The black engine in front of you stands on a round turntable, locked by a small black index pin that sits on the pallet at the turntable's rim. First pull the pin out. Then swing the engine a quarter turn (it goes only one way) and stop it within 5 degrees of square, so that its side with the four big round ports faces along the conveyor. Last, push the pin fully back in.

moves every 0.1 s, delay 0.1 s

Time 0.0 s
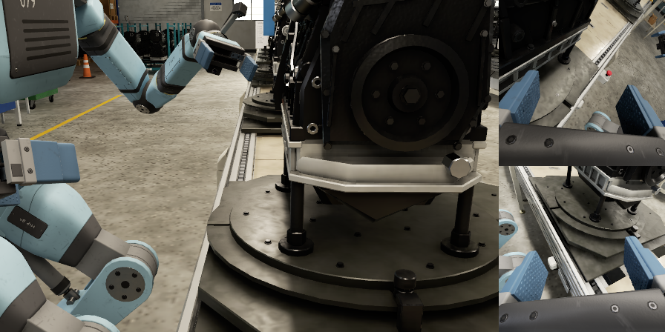C516 R447540373554523581581461457094e333559369 L490523510536531412415471455094e422555623

hold
R500502500 L500502500
R500508500e500508500 L500508500e500508500
R500516500e500517500 L500516500e500517500
R500523500e500521501 L500523500e499522500
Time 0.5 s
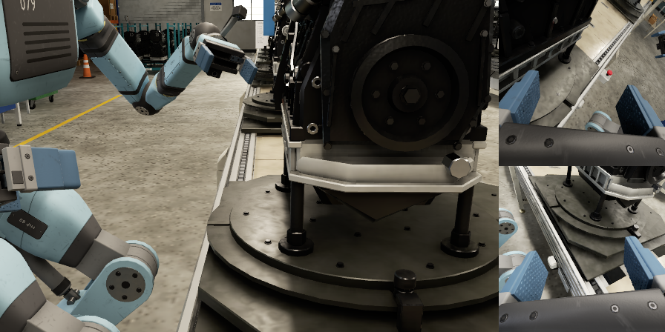C516 R447542373554523581581461457094e333561369 L490526510536531412415471455094e422556623

R500525500e499521502 L500525500e497521500
R500522500e500520501 L500523500e499520500
R500520500e500520500 L500521500e500520500
R500521500e500520500 L500520500e500520500
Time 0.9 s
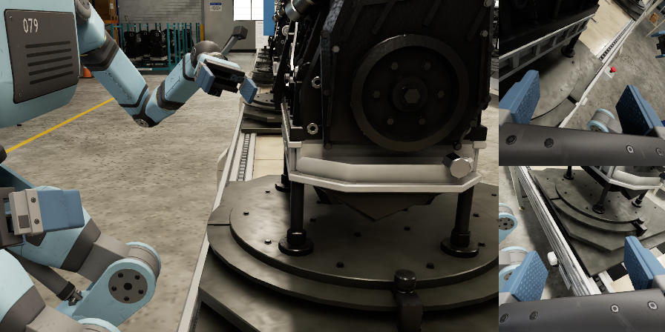C516 R447553373554523581581461457094e333570370 L490537510536531412415471455094e421565623

R500520500e500520500 L500519500e500520500
R500519500e500520499 L500519500e501520500
R500518500e500520499 L500519500e501520500
R500515500e501519498 L500515500e503519500
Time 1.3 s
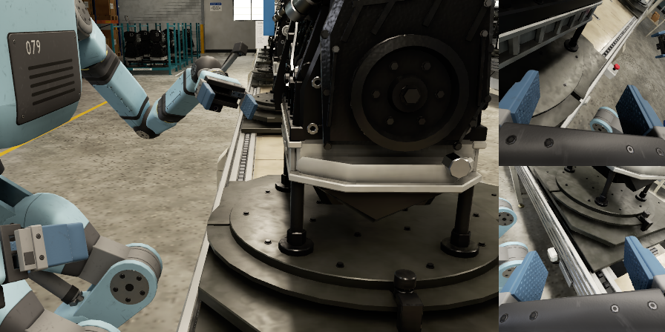C516 R447562373554523581581461457094e333579370 L490545510536531412415471455094e421574623

R500508500e501513497 L500508500e504513499
L500502500
hold
hold
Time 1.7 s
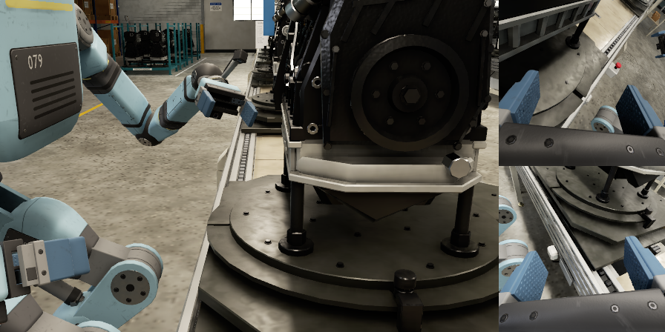C516 R447564373554523581581461457094e333585369 L490548510536531412415471455094e422580623

hold
R501501500502500507500 L494501514
R502502501505501515500 L488500529
R503502501505501518500 L486500535
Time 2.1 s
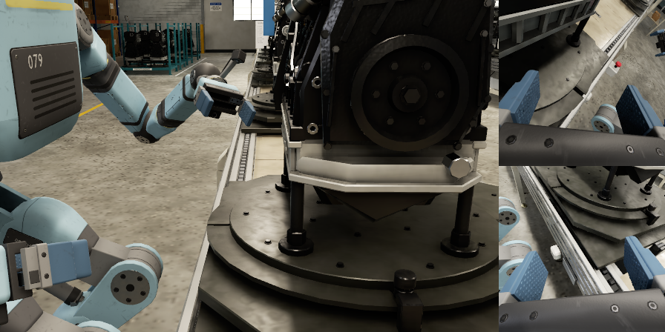C516 R447565373552526581584468456094e333584368 L488548514536532412415471455094e420579625

R506503501505501517497 L487500534
R509503501506501517500 L487500533
R511503501506501518495 L487500534
R514504501505502517500 L487501534
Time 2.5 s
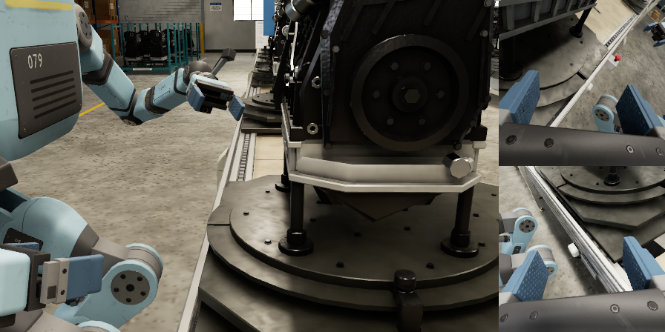C516 R450566373545532583588496453089e334578358 L482548529536531412415471455094e406568640

R516505502505502517500 L487501533
R519505503505502517500 L487500533
R523505503505503517497 L487500534
R526505503506503517500 L487501534e458489504
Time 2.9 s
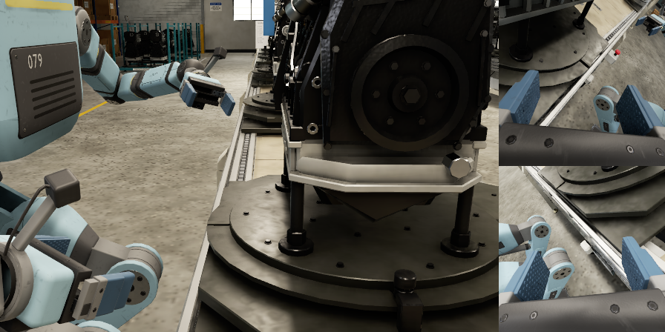C516 R458568374539537585584523451086e341572347 L476548544536531412415471455094e390552652

R529506504506503517500 L487501534e457505494
R532506505505504517500 L488501534
R536506505505504517496e539492479 L488501532
R542506506505505516500 L492501520
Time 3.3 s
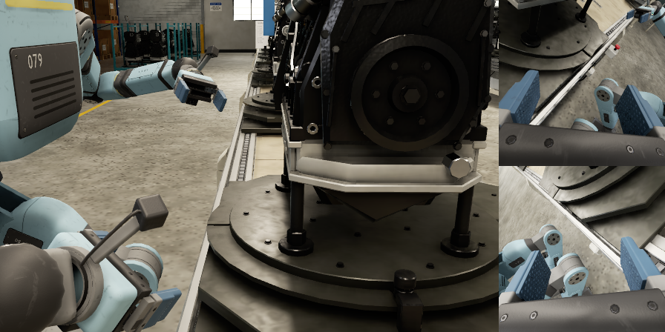C516 R471571377533539586572548450082e355567336 L470548559536531412415471455094e372551651

R546506507504505516500
R549506508503506515500
R551505509503506514495
R552503509502506512500e554505503
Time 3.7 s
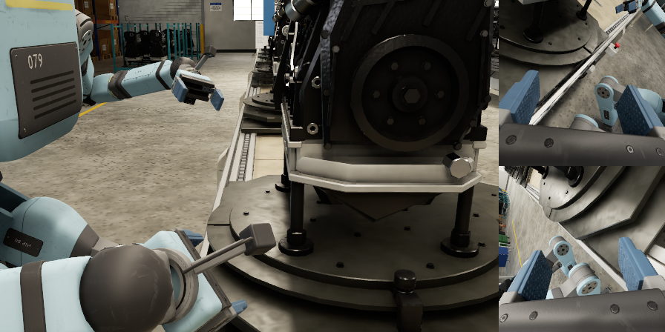C516 R492574380530542586554567449077e376564329 L469548562536531412415471455094e366554649

R552503510501506511500 L500500501
R552502511499506509500
R551500512497506507495e550493504
R544498512496505504500e543471491
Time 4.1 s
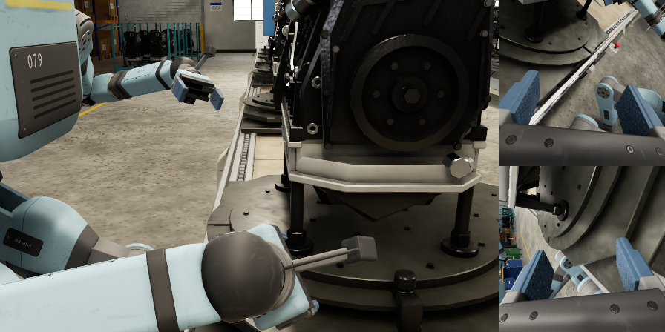C516 R515575385529546584538575445072e400566331 L469548562536531412415471455094e365554648

R535497510496504502500e535455482
R530498508495504501496e532451483
R528498508494503500500e531453488
R526497508492502499500e531455493
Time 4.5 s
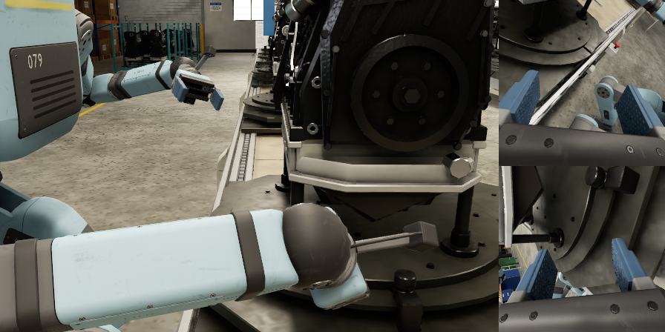C516 R530574389532553578531572438068e417550326 L469548563536531412415471455094e365554648

R525497508491501498500e530457497
R524497508490501497500e529457500
R522497508488500496500e529457503
R520498509486499495495e529455506
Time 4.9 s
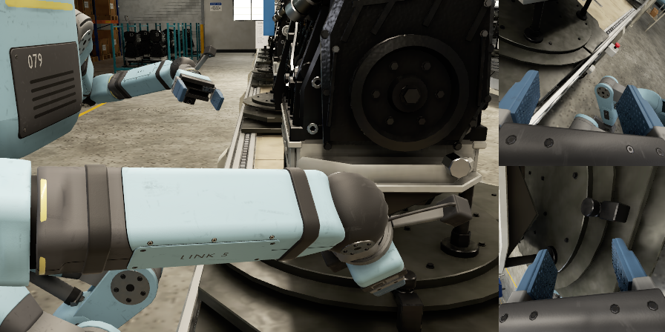C516 R541573393536562569532561428068e431530325 L469548562536531412415471455094e365554648

R517499508484498494500e527454508
R513500506483496494494e525455510
R510502505483495494500e521461511
R508504504483495493500e519464513 L500500500e499498500
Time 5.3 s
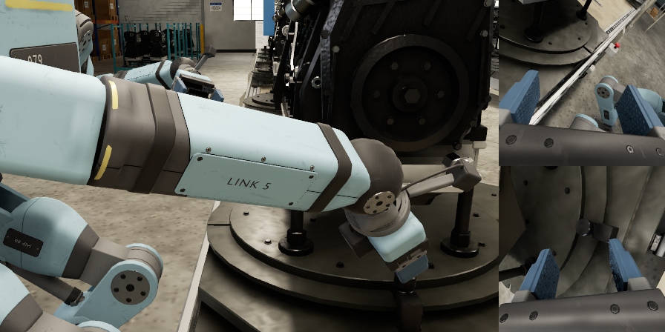C516 R548572396539574555541539418062e442511329 L469548563536531412415471455094e365554649

R506505503484494493500e518466514
R505506502485493494500e518468516
R503504501490495496500e512476512
R501502500496498499497e505492505
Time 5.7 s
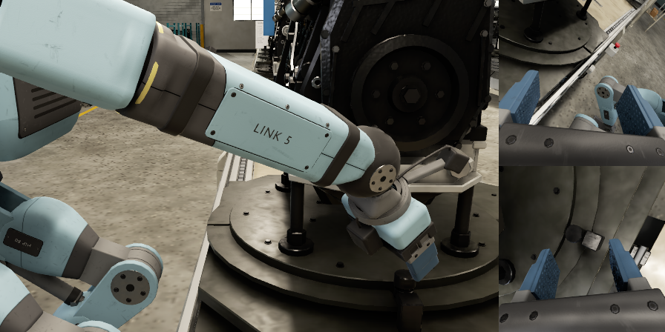C516 R551574397543580541552516416062e450496335 L469548563536531412415471455094e365554649

R500501500499500500497
R500501500500501500497
R500500501
hold
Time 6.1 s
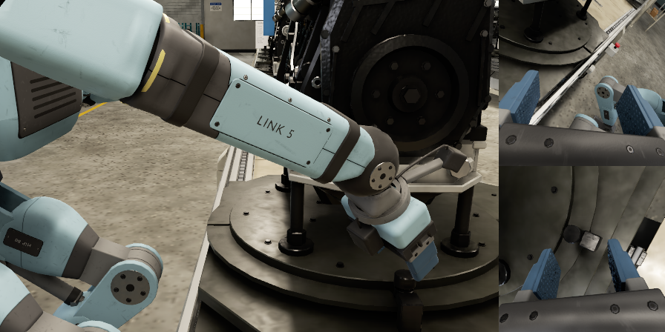C516 R551575397543581540552514415059e452494336 L469548563536531412415471455094e365554649

hold
R505512511497499504496e520487520
R511524522493499507492e538480540
R513526523492500508500e538486543
R510523517494501507500e530493537
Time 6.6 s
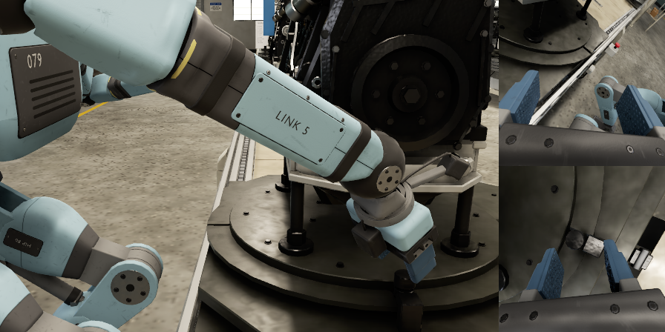C516 R553580402538585536552512415051e460489345 L469548562536531412415471455094e365554649

R508517511495500505500e521499527
R506512508496500504500e514501519 L500500500
R503506504e507500510
R501502501500500500497
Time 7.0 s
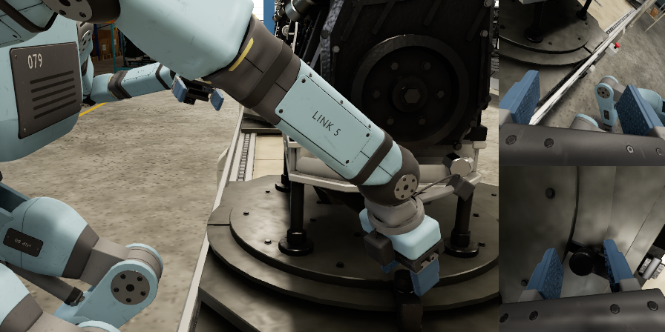C516 R557588408531591529550510414051e470488357 L469548563536531412415471455094e365554649

R500500500500500500497
hold
R500500500500500500460
R499500499500500500460
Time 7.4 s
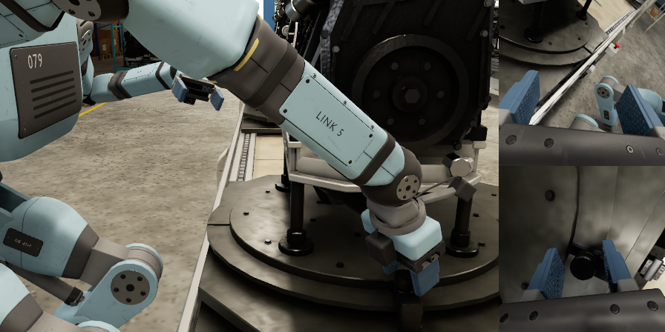C516 R557588408531591528550510414048e470488358 L469548562536531412415471455094e365554649

R499501499500500500469
R499500499
R499495499
R499489499
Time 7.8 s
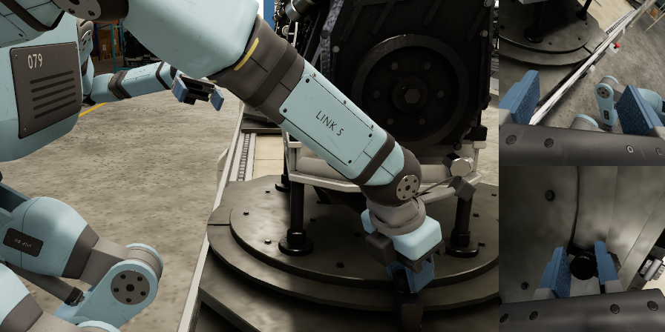C516 R557588408531591528550510414031e470488358 L469548562536531412415471455094e366554649

R499484499
R499480499e496488498
R499483499e497489499
R499486499
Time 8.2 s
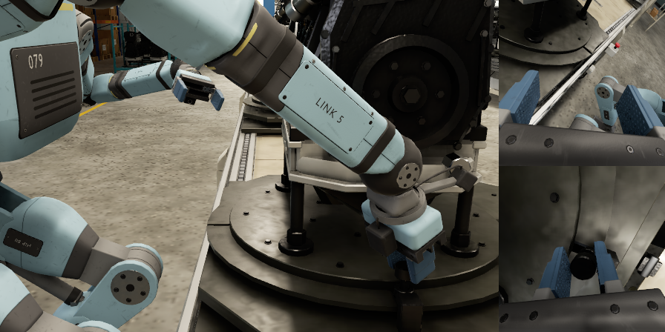C516 R557584408531591528550509414031e469485358 L469548562536531412415471455094e366554649

hold
hold
R499492499501500500521
hold
hold
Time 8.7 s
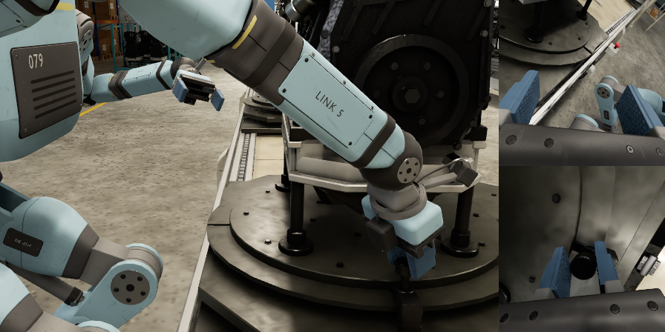C516 R557583408531591528550509414031e469484358 L469548562536531412415471455094e365554649

hold
R499499500
R494490497503498499500
R487479493507496497500
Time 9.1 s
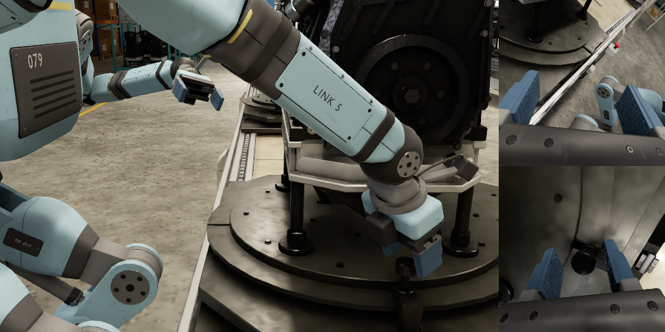C516 R557581408531590529550510414052e468483357 L469549562536531412415471455094e365554649

R483481494512495496500
R480490499515494494503
R473496502515493493500
R466498505515493492500
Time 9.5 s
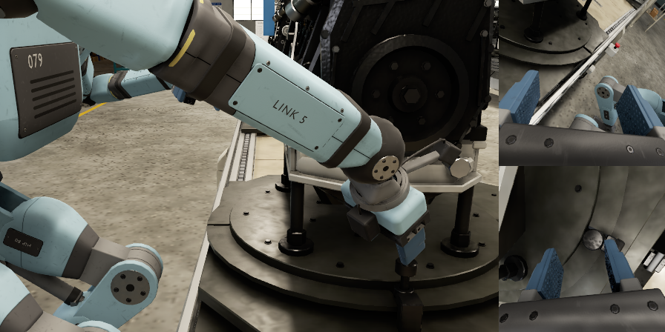C516 R548574406534581548558521422052e458488343 L469548562536531412415471455094e365554649

R459500509515493490500e461527466
R454503513513494490500e461529470
R452504518511495490500e463528475
R453506522510497490500e468525481 Le500501500
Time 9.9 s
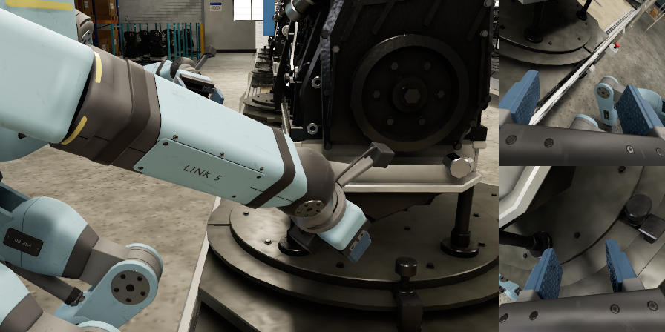C516 R530574411539564566569527433055e441500328 L469548562536531412415471455094e365554649

R455507527509498490500e476524488
R458506531507498490503
R462507535506500490500
R465506539505501490500
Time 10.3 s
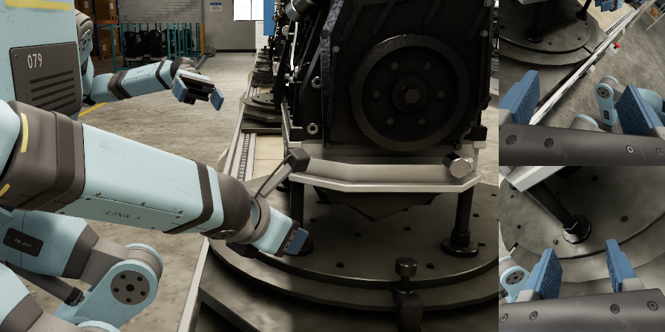C516 R510577423546549574575523438055e430509321 L469548562536531412415471455094e365554649

R469505542504502491500
R473505545503502491500
R478504547503503491500
R482503548503505492500
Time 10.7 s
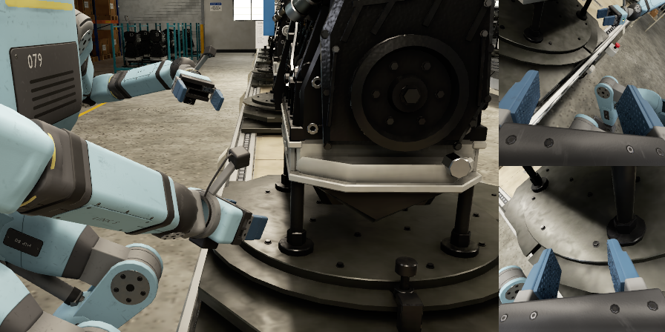C516 R497579442555537575576516437058e437512325 L469548562536531412415471455094e365554649

R487502550502507492500
R490502550501507492503
R494500551501508492500e545522547
R498499551501509492500e543524553
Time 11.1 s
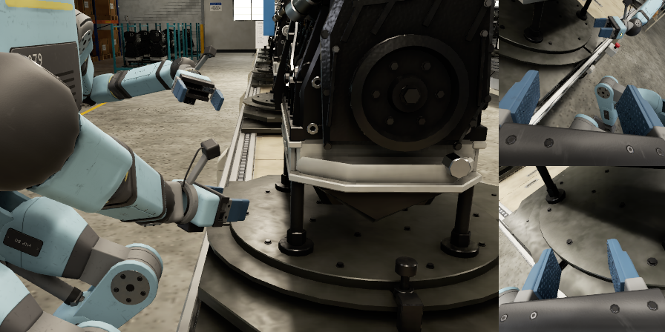C516 R491580463566527570570509430058e456519340 L469548562536531412415471455094e365554649

R501499551501510493500e537528556
R503498551502511493500e531531558
R507497550502512493500e525531561
R510497550502513493500e520530563
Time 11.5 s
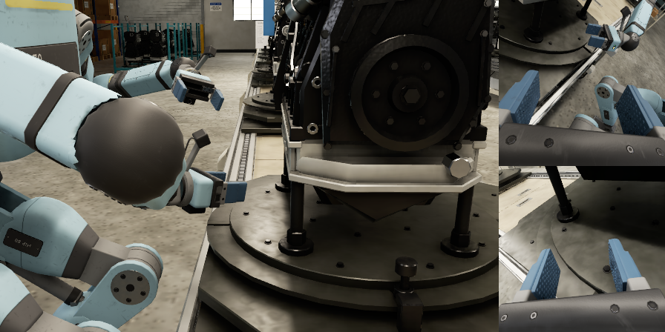C516 R492580486579518559559503419061e472531365 L469548562536531412415471455094e366554649

R512496548502515493500e515529564
R514495545502516494503e508530561
R516494540503517494500e497538552
R516495533504517494500e486546544
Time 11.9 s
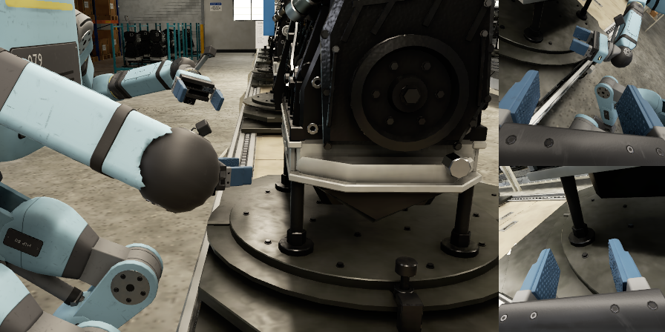C516 R497577507592508539539501408061e479544393 L469548562536531412415471455094e366554649

R516497525505517495500e480548537
R515497518505517496500e476545534
R514498511505518496500e473542530
R512498504505516496500e479529526
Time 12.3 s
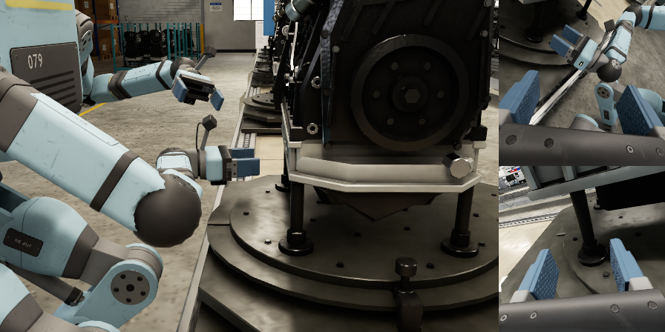C516 R504576518599500514514506401064e471564411 L469548562536531412415471455094e365554649

R507500500503510498500e490514514
hold
hold
hold
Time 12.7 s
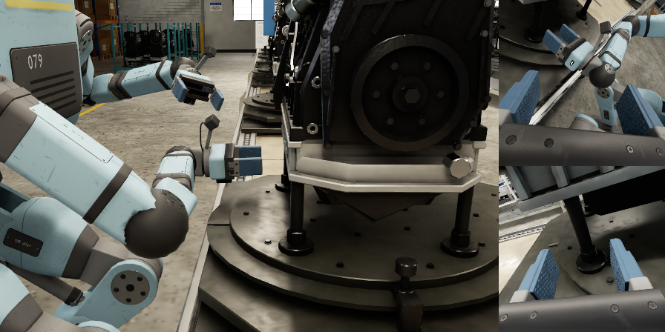C516 R506576518600497501502510400064e465572418 L469548562536531412415471455094e366554649

R519501500500500499492
R536502500500500500485e506492501
R538503500e508489501
R533502500500499500497e506491502
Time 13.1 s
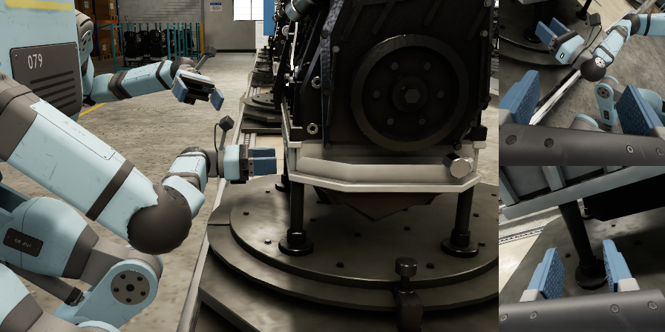C516 R516576519600497501501510400049e466570418 L469548562536531412415471455094e366554649

R525502500e504494502
R517501500500500500500e503496502
R508500500
hold
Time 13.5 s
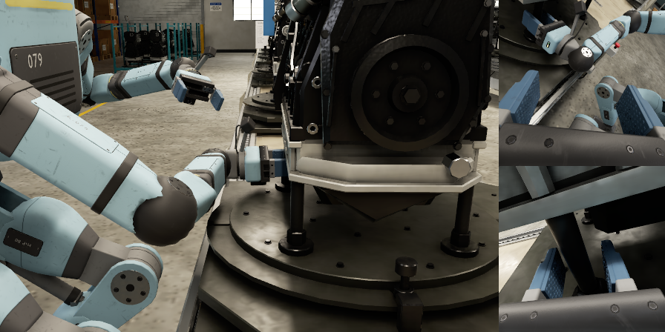C516 R526577519600497501502510400046e468567419 L469548562536531412415471455094e365554649

R500500500
R500500500500500500460
R500500500500500500460
R500500500500500500460
R500500500500500500474
